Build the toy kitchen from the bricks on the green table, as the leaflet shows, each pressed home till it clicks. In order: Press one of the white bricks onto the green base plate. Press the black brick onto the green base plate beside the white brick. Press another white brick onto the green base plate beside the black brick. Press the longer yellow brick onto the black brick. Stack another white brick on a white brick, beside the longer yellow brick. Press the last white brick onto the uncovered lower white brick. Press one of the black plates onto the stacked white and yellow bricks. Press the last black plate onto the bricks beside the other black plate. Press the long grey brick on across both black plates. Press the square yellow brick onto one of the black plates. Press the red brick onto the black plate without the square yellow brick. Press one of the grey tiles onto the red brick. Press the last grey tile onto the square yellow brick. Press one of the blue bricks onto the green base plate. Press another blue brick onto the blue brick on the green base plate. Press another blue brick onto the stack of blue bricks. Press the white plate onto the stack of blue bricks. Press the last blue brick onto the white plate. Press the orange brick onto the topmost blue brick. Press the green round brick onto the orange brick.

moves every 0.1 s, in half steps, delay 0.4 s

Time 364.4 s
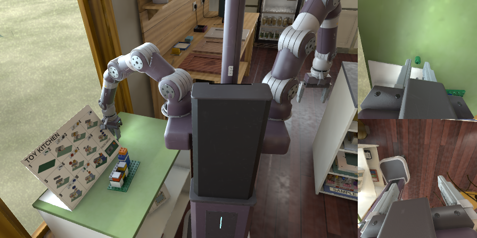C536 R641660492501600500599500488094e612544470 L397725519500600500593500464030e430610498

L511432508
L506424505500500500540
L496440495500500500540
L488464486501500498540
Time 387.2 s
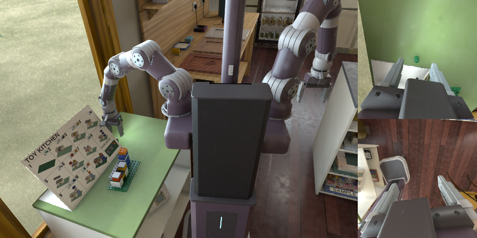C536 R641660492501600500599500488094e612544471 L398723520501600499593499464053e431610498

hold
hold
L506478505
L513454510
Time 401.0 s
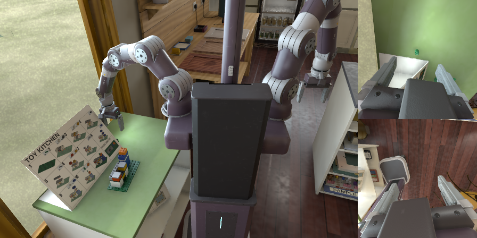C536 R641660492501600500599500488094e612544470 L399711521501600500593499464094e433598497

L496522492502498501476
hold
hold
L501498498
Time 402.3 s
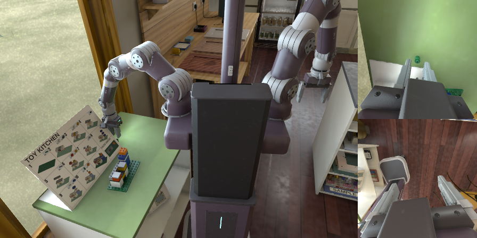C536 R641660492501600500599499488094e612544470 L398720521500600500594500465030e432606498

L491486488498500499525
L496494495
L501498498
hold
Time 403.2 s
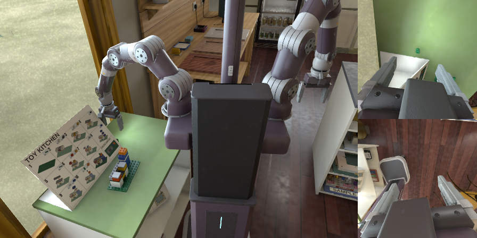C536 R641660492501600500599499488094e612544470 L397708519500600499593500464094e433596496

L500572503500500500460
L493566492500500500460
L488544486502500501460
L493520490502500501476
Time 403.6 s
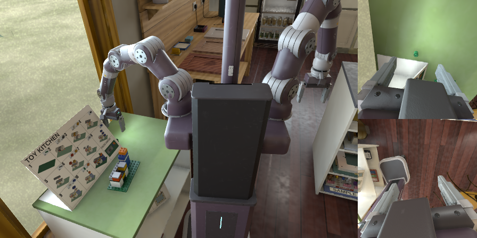C536 R641660492500600500599500488094e612544470 L399712521500600500593500464094e433598497

L499504494
hold
hold
hold
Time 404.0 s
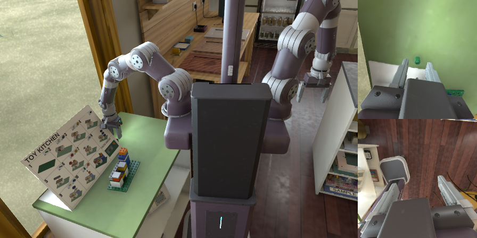C536 R641660492501600500599499488094e612544470 L397725520501600500593499464030e430610498

hold
L508478503
L513454510
L513432510
L508422503500500500540
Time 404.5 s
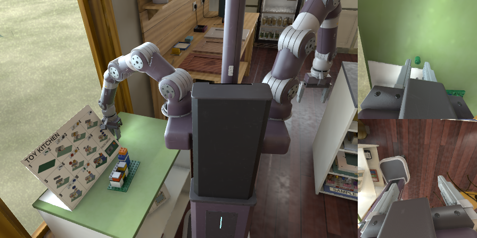C536 R641660492501600500599499488094e612544470 L397725519500600500593500464030e430610498

L496440495498500499540
L487464488498500499540
L488484489500500500525
hold
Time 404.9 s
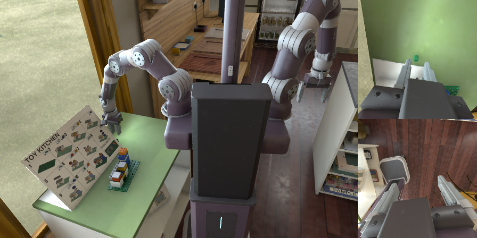C536 R641660492501600500599499488094e612544471 L399714521500600500593500464030e433598498

hold
hold
hold
hold
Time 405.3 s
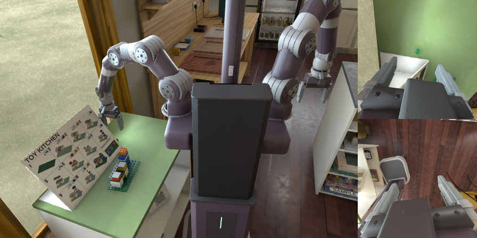C536 R641660492501600500599499488094e612544470 L397708520500600500593500464094e433595496

L509512504
L516528509
L508552506
Re501500498 L496570499500498500460e490568503
L492566491500498500460
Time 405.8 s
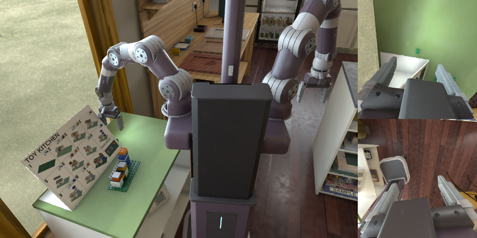C536 R641660492501600500599499488094e612544470 L398709520500600500593500464094e433596497

L491546488500500500460
L493520492502500501476
hold
L501498498
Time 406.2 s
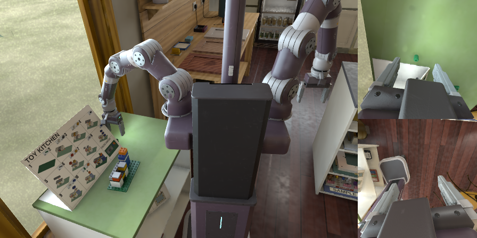C536 R641660492500600500599500488094e612544470 L398722520501600499594499465054e432608498

hold
L503494500
L506476505
L512456507
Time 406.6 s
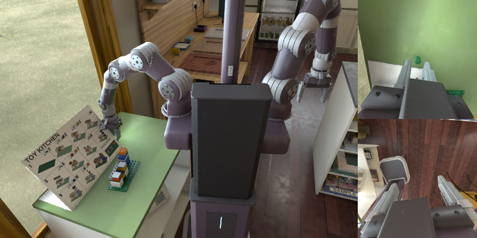C536 R641660492501600500599500488094e612544470 L397725519500600500594500465030e431611497

L512434504
L507424498498500499540
L496440492498500499540
L487464490501500498540
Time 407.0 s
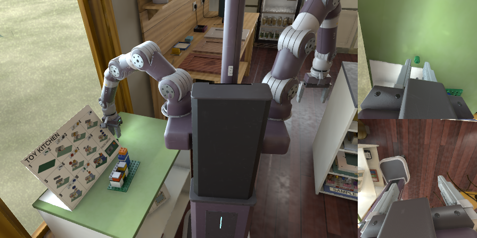C536 R641660492501600500599499488094e612544470 L398722520500600500594500465030e431609498

L489484494501502498524
hold
hold
hold
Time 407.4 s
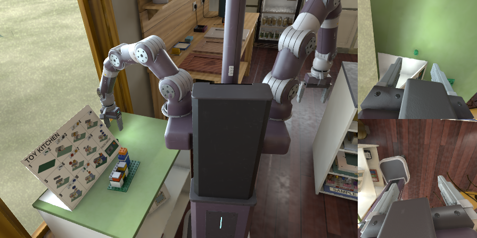C536 R641660492500600500599500488094e612544471 L398709520500600500594500465070e434597496

hold
hold
L507512508
L511530516
L507556510
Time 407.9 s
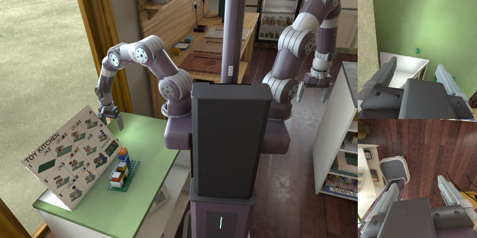C536 R641660492501600500599499488094e612544470 L397708520500600500593500464094e433596496

L500572500499500502460
L494564491499500502460
L492544484502500501460
L495520486502500501476
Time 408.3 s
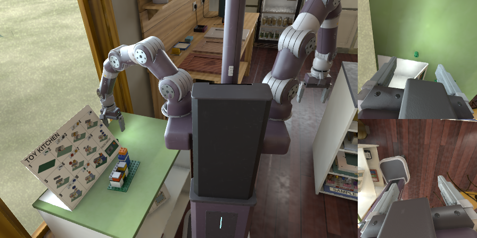C536 R641660492500600500599500488094e612544470 L399715522501600500593499464094e433602498

hold
hold
hold
hold
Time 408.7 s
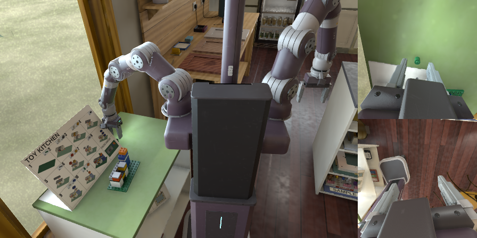C536 R641660492501600500599499488094e612544470 L397725519501600499593499464030e431611498

hold
L504478505
L508454509
L511432506
L509424502500500500540
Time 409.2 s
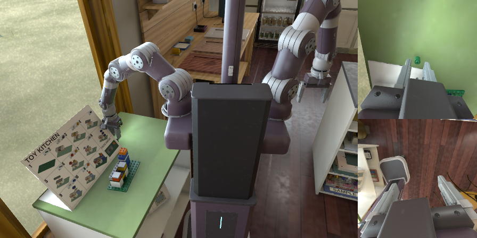C536 R641660492501600500599499488094e612544470 L397725520500600499593500464030e431611498

L498440493500500500540
L490466487500500497540
L492484491500500497528
hold
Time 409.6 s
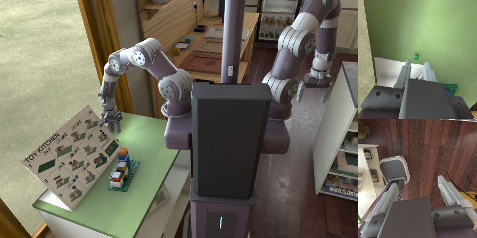C536 R641660492501600500599499488094e612544471 L399712521499600500593501464036e434599497

hold
L501498498
hold
hold
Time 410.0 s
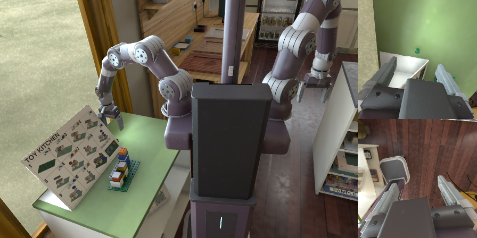C536 R641660492501600500599499488094e612544470 L397708520500600500593499464094e433596496

L508512506
L513530512502500501500
L508554506
L498570496499500502460
L492564491500500500460
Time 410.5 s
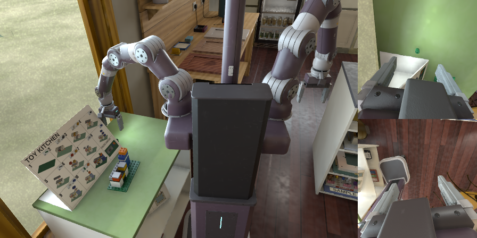C536 R641660492501600500599500488094e612544470 L397708520500600500593499464094e433596496

L491546488502500501460
L494522491502500501475
hold
hold
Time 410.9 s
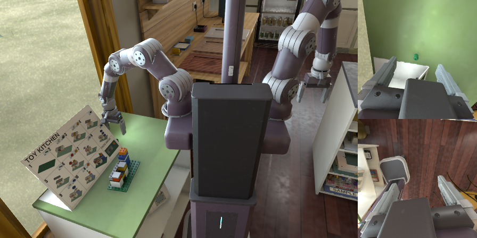C536 R641660492500600500599500488094e612544470 L399719521500600499593500464085e432605498

hold
hold
hold
L506476505
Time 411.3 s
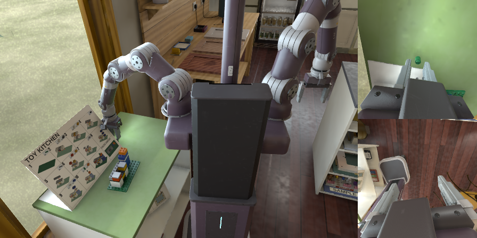C536 R641660492501600500599499488094e612544470 L397725519500600500593500464030e430611498

L511454508
L512432504
L508422499500500500540
L498440493500500500540
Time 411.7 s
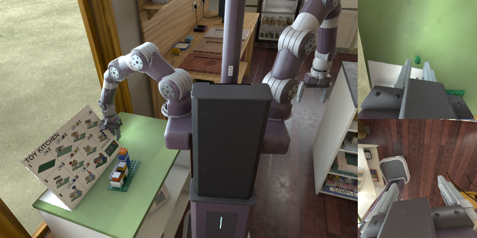C536 R641660492501600500599499488094e612544470 L398724520500600500593500464030e431609498

L487466490500500500540
L489484494498500499524
hold
L498498499
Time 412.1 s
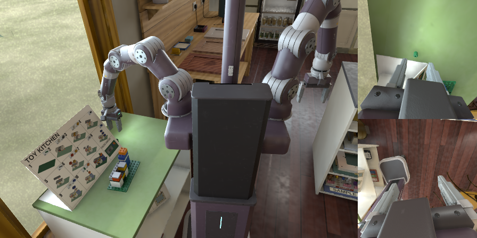C536 R641660492501600500599499488094e612544471 L399709520499600500593501464070e434596497

hold
L503500500
L509512504
L513528510
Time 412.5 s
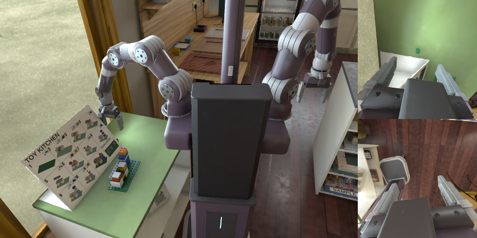C536 R641660492501600500599499488094e612544470 L397708520500600500593500464094e433595496

L507554508
Re499500502 L497572500502502501460e492568504
L493564492502500501460
L492544487500500500460
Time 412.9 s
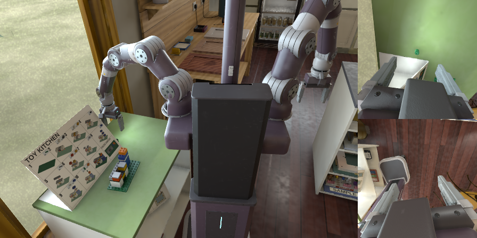C536 R641660492500600500599500488094e612544470 L399711521500600499593500464094e433598497

L494520491502500501475
L499506494502500501500
L501498498
hold
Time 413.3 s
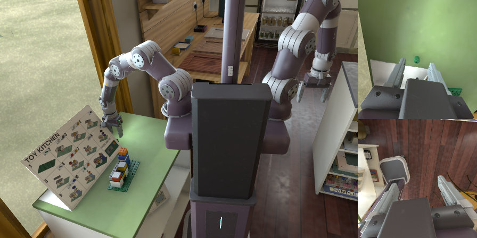C536 R641660492501600500599499488094e612544470 L397724520500600499593499464045e431610498

hold
hold
L508478503
L513454510
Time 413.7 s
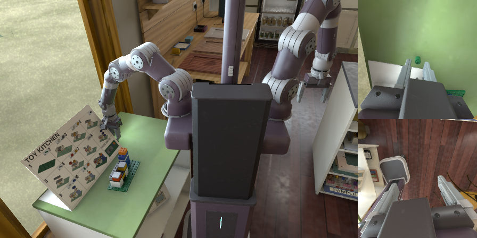C536 R641660492501600500599499488094e612544470 L397725519500600500593500464030e431611497

L511432508
L505422504498500499540
L495438494498500499540
L488466486501500498540
L491486488501500498524
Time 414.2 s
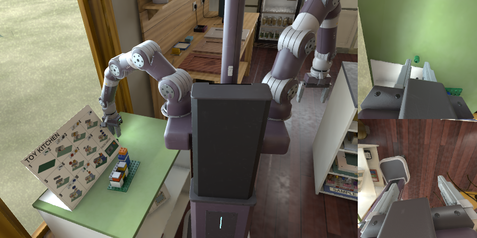C536 R641660492501600500599499488094e612544470 L399719521500600500593500464030e433603498

hold
hold
hold
hold
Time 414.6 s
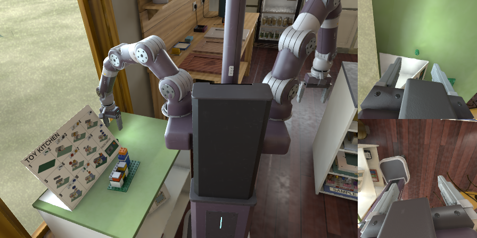C536 R641660492501600500599500488094e612544470 L397708520500600500593500464094e434596496

hold
L508510506
L514528511
L508554506
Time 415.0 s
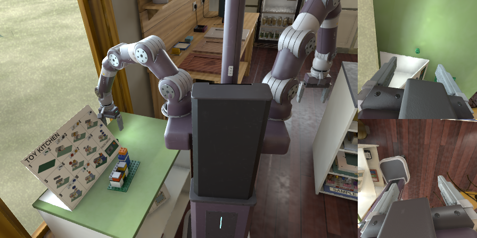C536 R641660492501600500599499488094e612544470 L397708519500600500593500464094e433596496

L498572499499500502460
L493564492500500500460
L491544488502500501460
L494522491502500501476
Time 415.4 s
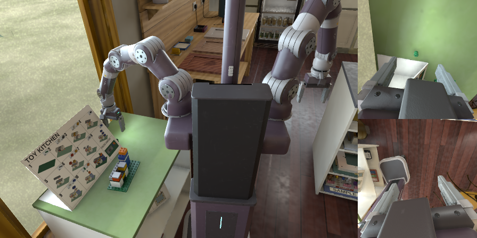C536 R641660492500600500599500488094e612544470 L399712521500600500593500464094e434598497

hold
hold
hold
hold
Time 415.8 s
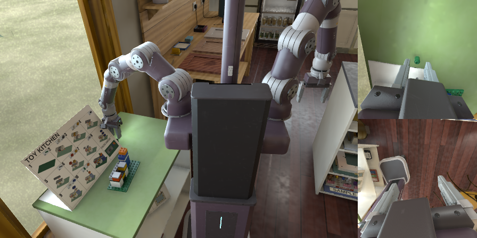C536 R641660492501600500599499488094e612544470 L397725519500600500593499464030e431610498

hold
L504478505
L508454509
L511432506
L507422500500500500540
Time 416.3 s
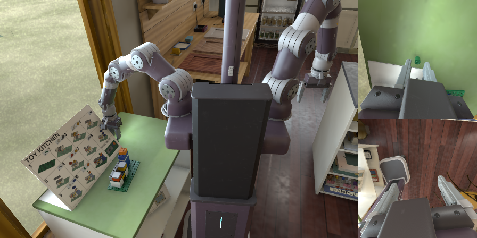C536 R641660492501600500599499488094e612544470 L397725519500600500593500464030e431611497

L498440493500500500540
L492466487498500499540
L493486490498500499524
L495494496
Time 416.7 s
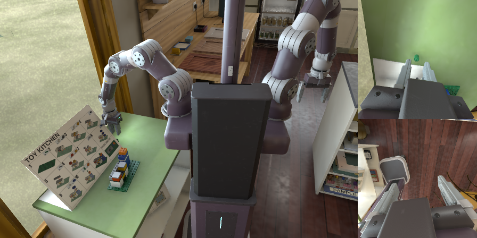C536 R641660492501600500599499488094e612544470 L399717521500600500593500464030e433603498

hold
hold
hold
hold
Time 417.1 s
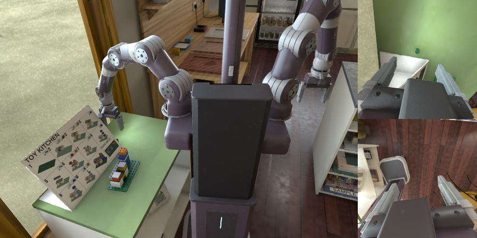C536 R641660492501600500599499488094e612544470 L397708519500600500593500464094e433596496

L507512508
L511530516
L507554510
L500572500502500501460
L494564491502500501460
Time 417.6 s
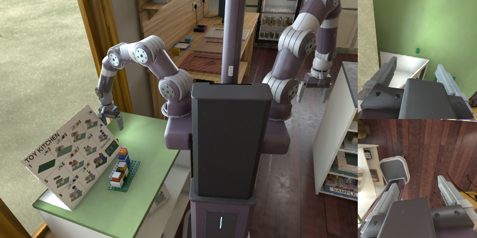C536 R641660492501600500599499488094e612544470 L397708520500600499593500464094e434597497

L492544484502500501460
L495522486502500501472
hold
hold
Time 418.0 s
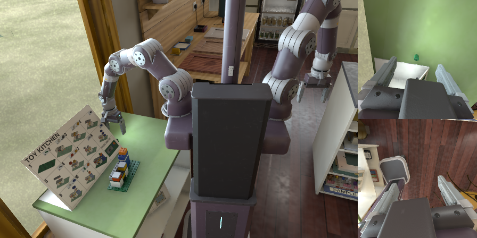C536 R641660492500600500599500488094e612544470 L398719522500600499593500464088e432605498

hold
hold
L500498500
hold
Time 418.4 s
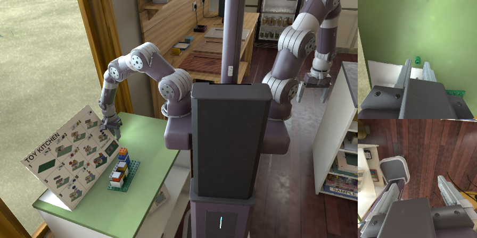C536 R641660492501600500599499488094e612544470 L397725519500600500593500464030e431611498

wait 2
L508478503
L514454508
L511432508
L506424505500500497540
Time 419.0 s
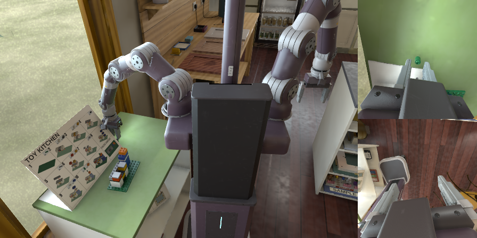C536 R641660492501600500599499488094e612544470 L397725519500600500593500464030e431611498

L496440495500500497540
L488464486500500500540
L488482489500500500525
hold
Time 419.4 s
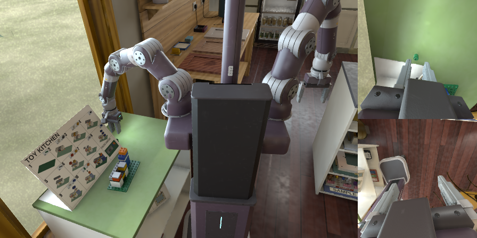C536 R641660492501600500599499488094e612544471 L399712521500600500593500464039e433599498

hold
hold
hold
hold
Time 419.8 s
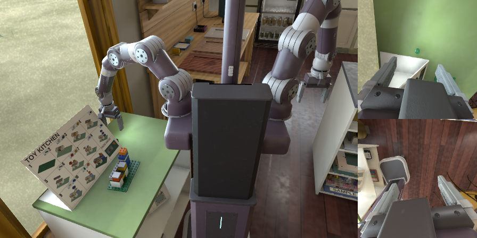C536 R641660492501600500599499488094e612544470 L397708519500600500593500464094e433595496

L507512508
Re500498500 L512530514e506530512
L507554510
L500572500500502500460
L494566491500502500460
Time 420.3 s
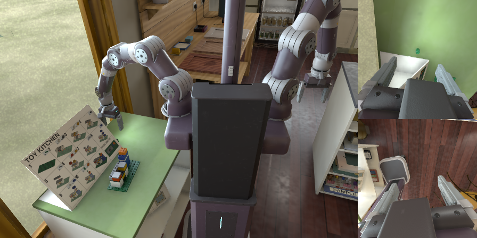C536 R641660492501600500599500488094e612544470 L398709520500600500593500464094e433596497

L492544484502500501460
L495520486502500501476
hold
hold
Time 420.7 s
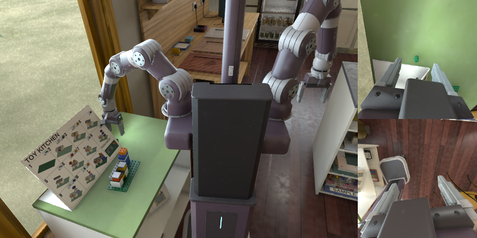C536 R641660492500600500599500488094e612544471 L398721521501600499593499463057e432606498

hold
hold
hold
L506478505
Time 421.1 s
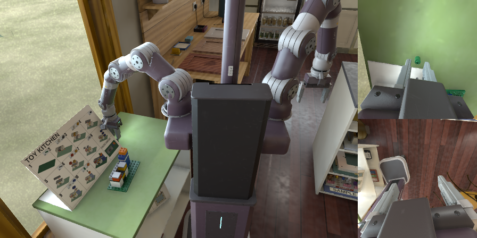C536 R641660492501600500599500488094e612544471 L397725519500600500593500463030e431611497

L513456510
L512434507499500502500
L506422505499500502540
L496438495500500500540
L488464486500500497540
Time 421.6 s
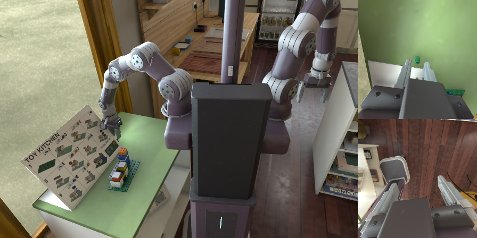C536 R641660492501600500599499488094e612544471 L398722520500600500593500463030e432607498

L490484487500500497531
hold
hold
hold
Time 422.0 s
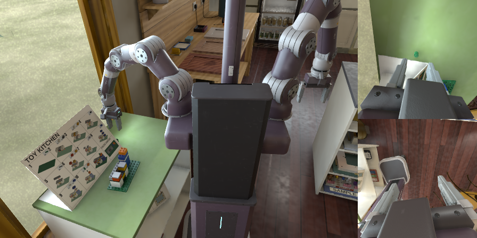C536 R641660492500600500599500488094e612544471 L398709520499600500593501464072e434596496

hold
hold
L508512506
L514528511
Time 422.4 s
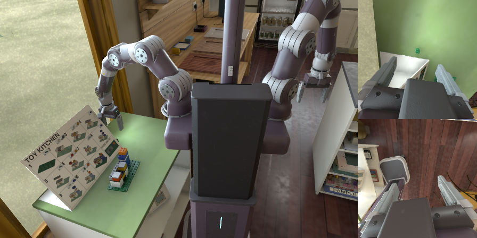C536 R641660492501600500599499488094e612544471 L397708519500600500593500464094e434596496

L508554506
L497572498502498501460
L492564491502498501460
L490544490502500501460
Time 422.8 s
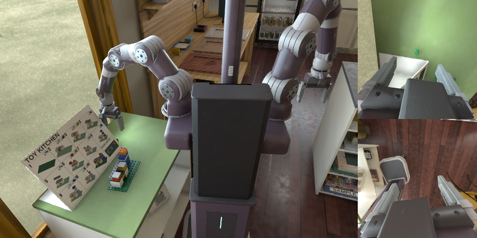C536 R641660492501600500599500488094e612544471 L398710520500600500593500463094e434597496

L494522491500500500476
hold
hold
hold
